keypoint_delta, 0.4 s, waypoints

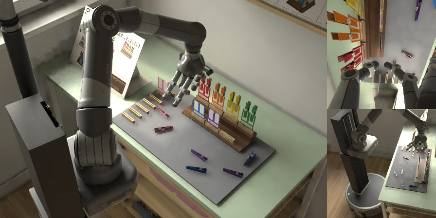R 114 1190 1357, 1 100 0, -72 0 -70, 12, tips 0 -19 176, 30 124 157, 0 17 178, -30 125 157. Base. Camera 1361, 0 69 72, 100 0 0

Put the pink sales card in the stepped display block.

R392524619496499497503499503t500500500i500500500m500500500r500500500 B500500500
